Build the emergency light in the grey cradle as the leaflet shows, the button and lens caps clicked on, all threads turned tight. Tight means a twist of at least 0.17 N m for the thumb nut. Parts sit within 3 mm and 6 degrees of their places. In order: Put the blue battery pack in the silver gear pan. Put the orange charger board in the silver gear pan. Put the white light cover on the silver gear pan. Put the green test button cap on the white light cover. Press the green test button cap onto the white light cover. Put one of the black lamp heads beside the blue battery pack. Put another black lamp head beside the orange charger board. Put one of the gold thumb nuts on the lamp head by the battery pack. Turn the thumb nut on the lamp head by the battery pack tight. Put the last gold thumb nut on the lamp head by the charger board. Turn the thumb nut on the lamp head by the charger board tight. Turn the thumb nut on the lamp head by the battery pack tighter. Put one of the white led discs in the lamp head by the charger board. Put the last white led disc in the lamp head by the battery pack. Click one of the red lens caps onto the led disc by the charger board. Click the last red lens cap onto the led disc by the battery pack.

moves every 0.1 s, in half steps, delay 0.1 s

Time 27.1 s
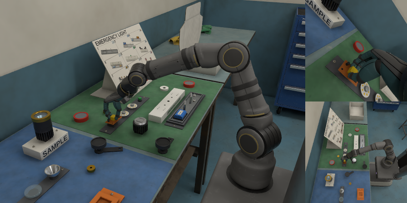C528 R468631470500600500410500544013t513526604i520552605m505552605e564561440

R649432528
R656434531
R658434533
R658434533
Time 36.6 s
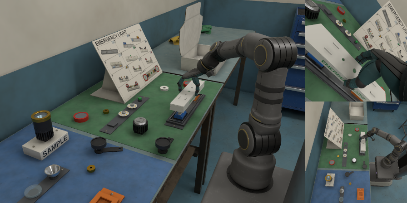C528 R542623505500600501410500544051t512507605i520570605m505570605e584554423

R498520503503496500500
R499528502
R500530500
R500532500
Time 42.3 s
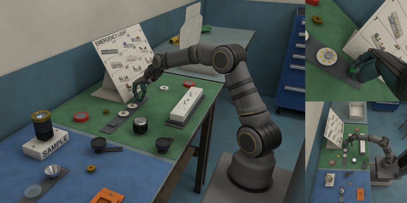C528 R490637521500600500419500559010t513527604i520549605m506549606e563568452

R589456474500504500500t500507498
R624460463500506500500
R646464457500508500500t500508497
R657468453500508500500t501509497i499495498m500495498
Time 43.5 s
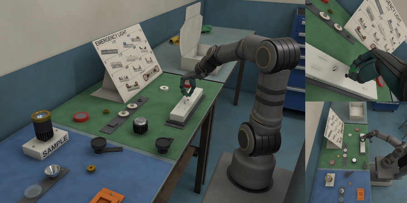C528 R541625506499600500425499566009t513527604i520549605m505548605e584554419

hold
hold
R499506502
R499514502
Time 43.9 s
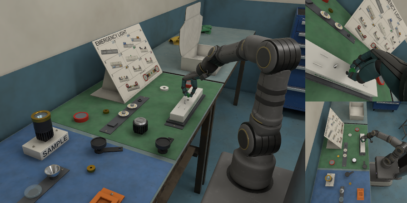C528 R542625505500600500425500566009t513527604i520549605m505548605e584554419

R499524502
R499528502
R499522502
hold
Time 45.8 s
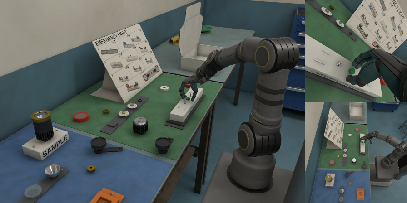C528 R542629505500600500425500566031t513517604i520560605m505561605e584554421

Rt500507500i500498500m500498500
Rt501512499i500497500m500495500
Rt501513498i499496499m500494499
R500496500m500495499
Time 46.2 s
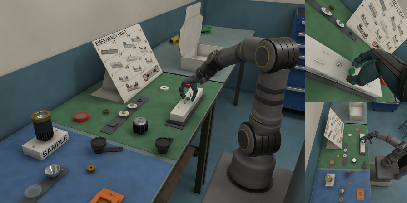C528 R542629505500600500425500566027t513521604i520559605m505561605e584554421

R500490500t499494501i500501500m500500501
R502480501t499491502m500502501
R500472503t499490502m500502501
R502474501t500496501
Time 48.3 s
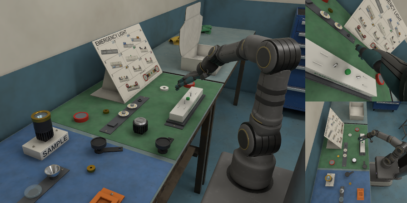C528 R543625506500600500425500566000t546577571i515589604m503587605e585554419

Rt475467498i500464498m502468461
Rt483479495m501493479
Rt491489496
Rt496496497i501497499m500500497
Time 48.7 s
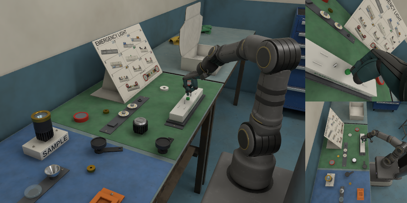C528 R543625506500600500425500566000t522540571i514543605m505537564e585554419

R499502502t498498498
R495506503i500499500
R495508503501498498500t499500499
R495510503t499500498
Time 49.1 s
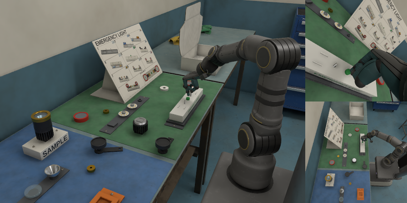C528 R542625506500600500425500566000t519537569i515540605m505537562e584554419

R499512502t498500498
R499516502500500500500t499500499
R499518502
R499522502
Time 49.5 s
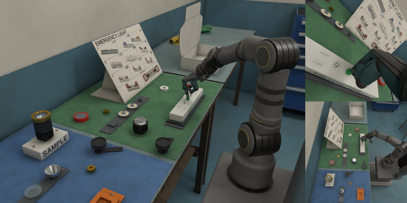C528 R542627506500600501424500565000t518537568i514540605m505537562e584554420

R500528500
R501534498
R501536498
Ri499503501
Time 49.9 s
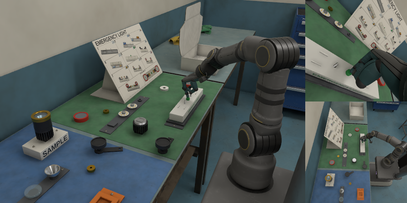C528 R542628506499600502424498566000t518537568i515537604m505537562e584554421

Ri499504502
Ri499506502
Ri499505502
Ri499507502
R502532497
R504518495i499508503
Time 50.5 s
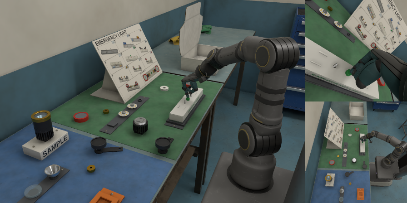C528 R541628507499600502425498566000t518537568i515537603m505537562e584554421

R504500495i499506502
R504482495i499506502
R501466498i499505502
R500464500
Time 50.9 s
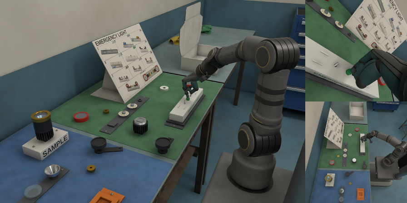C528 R542627506500600500424500565000t518537568i514542605m505537562e584554420

Ri500498500
hold
Ri501497499
hold
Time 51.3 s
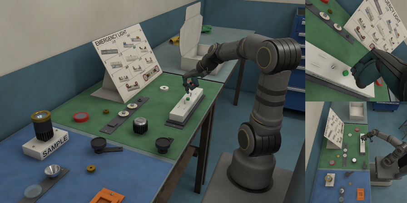C528 R542623506500600500424500565000t518537568i514541605m505537562e585554419

Ri500499500
Rt500500502i499502501m500500501
Rt499498515i499514503m500500509
Rt497484532i500527504m499509528
Rt496464534i505542500m499533539
Rt496456521i504536497m501550532
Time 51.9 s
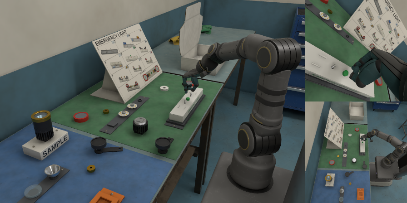C528 R542623506500600500424500565004t516531590i514557608m504539581e585554419

Rt498465506i505523496m501544516
Rt499483499i503511497
Rt500494499i502507498m501510500
Rt500497499
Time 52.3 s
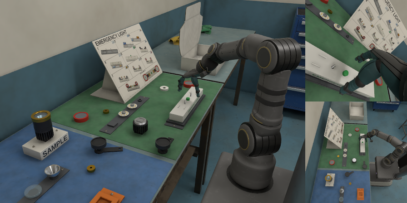C528 R542623506500600500424500565081t513492604i519585606m505587606e585554419

hold
hold
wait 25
R489490476500490500500t500510502i500495501m500495500
R475484447500478500500i500490501m500490500
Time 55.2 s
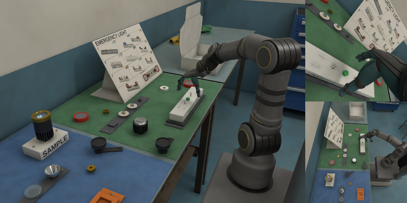C528 R542623506500600500424500565081t513490603i520589604m506589606e585554418

R457484405500460500500t500511502i500498501m500497500
R445494375500448500500t500523500i500492502m500491500
R439502355500440500500t499501500i500497500m500498500e520512426
R435506347497438500500i500499499m500496499
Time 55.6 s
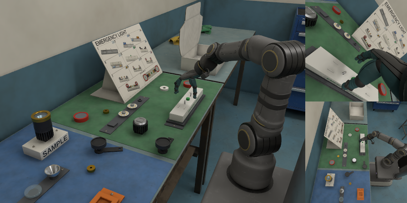C528 R537621494500600501414500552067t513503605i520584606m506583606e586555412

R435506344497436500500i501505498
R433506343497434500500i501506498
R434508341497434500500i501505498
R434508341497434500500i500504498
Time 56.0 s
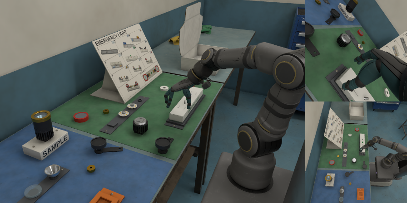C528 R527622470500600501402500520066t512500605i520579607m506579605e591557401

R435508344497434500500t501511500i500502499m500494500e528508484
R438508349498438499500t502530498i499492501m500485499
R447514374500446500500t500498499i500504498m500501500
R460522402499460502500
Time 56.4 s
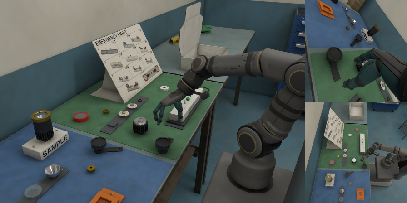C528 R517623445500600500401500485052t513510605i519576608m506573605e596559398

R476520443499474502500i501510497
R487514472497488500500
R495504491i501504498
Rt500499500i500504498
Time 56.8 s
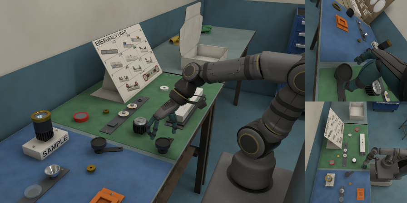C528 R512626432500600500406500467065t512501604i520579607m506578605e597558400

Ri500500498
hold
R500510500
R502526497
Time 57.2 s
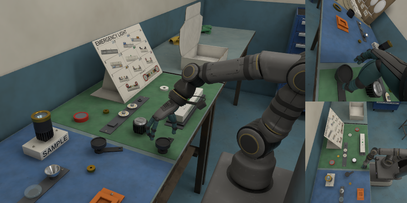C528 R512626432500600500406500467066t512500604i520578606m506578605e597558400

R504540495
R502544497
R503536500t500507500i500494500m500494500
R499522502t500513500i500489500m500488500
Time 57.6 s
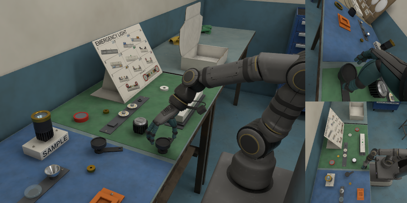C528 R512631431500600500406500467066t512500604i520579605m506578605e596558401

R499510502t500513500i500488500m500488500
R499502502t500512500i500488500m500488500
Rt500503500i500501500m500499500
Rt501511499i500498500m500497499
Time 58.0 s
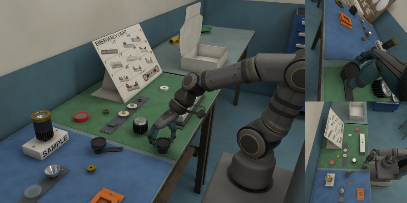C528 R512633431500600500406500467047t512509604i520568605m506568605e596557402

Rt502520497i499495499m500494498
Rt501521497i499492499m499491498
Rt501521497i499489499m499488498
hold
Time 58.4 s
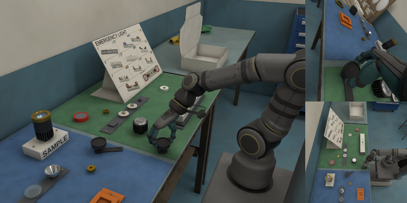C528 R512633431500600500406500467046t513511604i520569605m505569605e596557402

R499494502
R502470507t501521496
R505444519
R519428550
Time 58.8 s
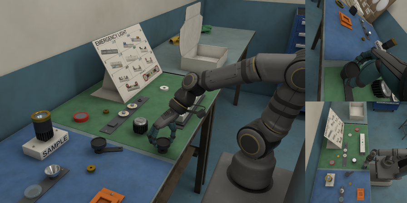C528 R512633431500600500406500467045t513511605i520568605m505569605e596558402

R530428585e487498500
R542442615500502500500e474490520
R548458632e465484538
R552468640
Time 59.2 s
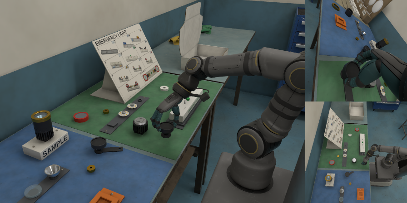C528 R516622442500600500406500467045t513511604i520568605m505569605e595558401

R554474645
R553474643500500503500
R552478638
R544490616
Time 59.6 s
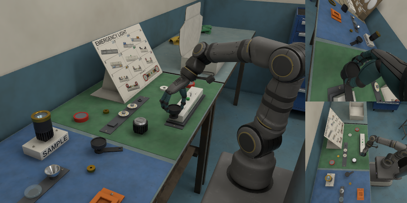C528 R524617464499600499405499467045t513511604i520568605m505569605e589555411

R532502589500502500500
R519508553
hold
R503502510
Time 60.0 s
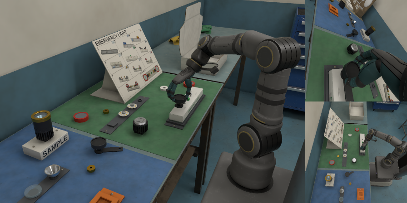C528 R530616480498600499405498468045t513511604i520568605m505569605e585554421

hold
R499500502
Rt500521496m501488497
R498502499503500500500
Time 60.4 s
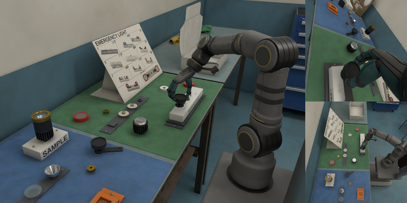C528 R531616481498600499405498468045t513511604i520568605m505569605e584554422

R497504498
R497510498504500501500
R498518499
R500524500
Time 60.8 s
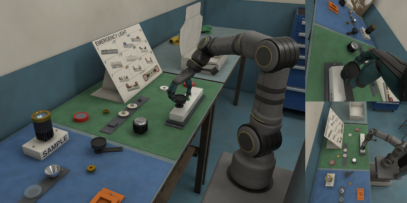C528 R530617481498600501405499468045t512511604i520568605m506569605e585554421

R500528500
R499526502
R499522502
R499514502
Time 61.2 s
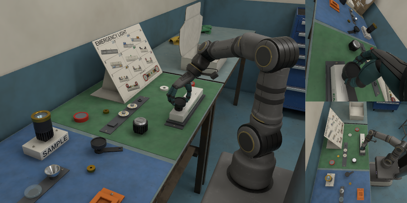C528 R530621481498600502405499468045t512511604i520568606m506569605e585554422

hold
hold
R499494502
R499482502
R499472502
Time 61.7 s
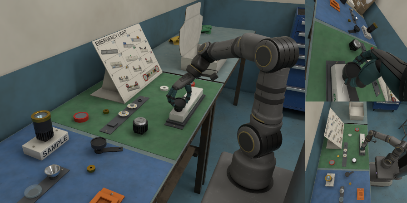C528 R530622480498600502405499468045t512511604i520568606m506569605e585554422

R500466500
R500474500
R500484500
hold
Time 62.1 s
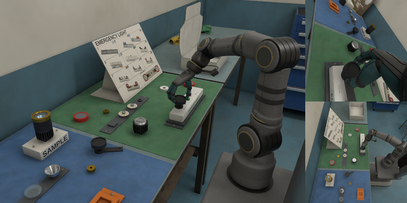C528 R530617480498600502405499468045t512511604i520568606m506569605e585554421

hold
hold
R498502503488502499500t502521496
R499504504480504497500
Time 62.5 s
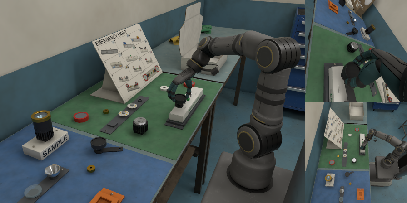C528 R530617480498600501405498468045t512511604i520568606m506569605e585554421

R498512506480504497500
R499520504
R499526502
R500528500
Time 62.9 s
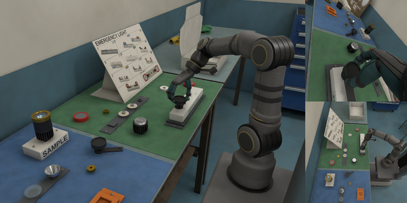C528 R530619481499600492405497470045t512511604i520568606m506569605e583554425

R500522500
R500516500
hold
hold
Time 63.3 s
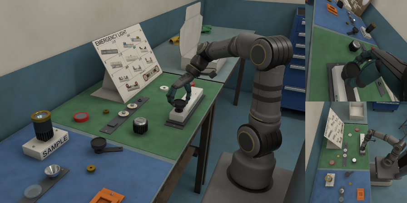C528 R530622481499600492405497470045t512511604i520568606m506569605e583555426

hold
R499500502t502516498i498492499m500491499
R499498502t501506500i499497500m500497500
Rt500499500i500501500m500501500
Rt500499500i500501500
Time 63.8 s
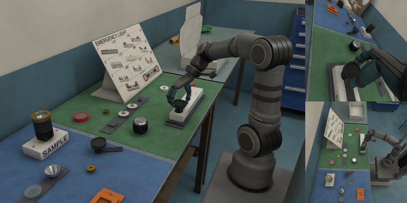C528 R530622481499600492405497470046t513510604i520568606m506569605e583555426

Rt500499500i500502500m500502500
Rt500498500i500503500m500502500
Rt500494500i500506500m500506500
Rt500493500i500507500m500507500
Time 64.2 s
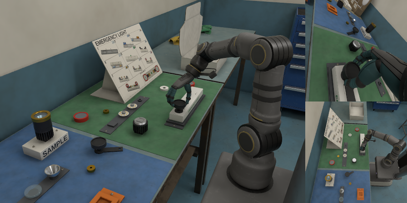C528 R530622481499600492405497470051t512508605i520570606m506571605e583555426

Rt500495500i500504500m500504500
R499496502
R499484502
R494470498
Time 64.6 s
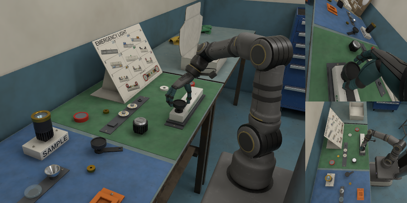C528 R530622481499600492405497470062t512502605i520576606m506577605e583555426

R477454484500498500500
R452452467500494500500t500498500i500502500m500502500
R418468446503490500500
R393492429503486500500
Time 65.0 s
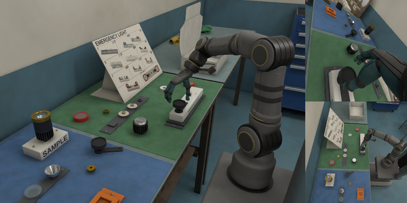C528 R527616479499600492405497469063t512501605i520577606m506577605e583554424

R376508418504484501500
R370516413504484501500
R368518412504484501500
R368520412504484501500
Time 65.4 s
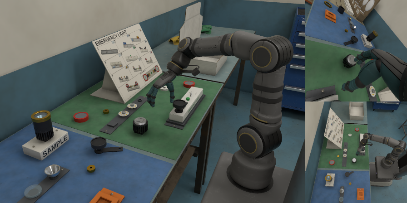C528 R510616467500600494408498462066t512500605i520578606m506578605e581554424

R368518412503482502500
R367518410503482502500
R367518410503482502500
R367520413504484501500
